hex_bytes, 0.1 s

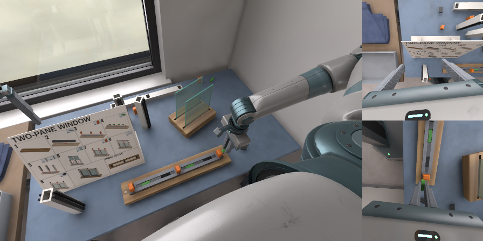R 199 696 353, 1 100 0, -32 0 95, 11. L -496 434 281, 0 100 0, 86 0 50, 128. Base. Head -30 54. Camera 809, 0 81 59, 100 0 0

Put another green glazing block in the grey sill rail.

8B78188478007FD7ECFF28037FC802800800800000800800800800800
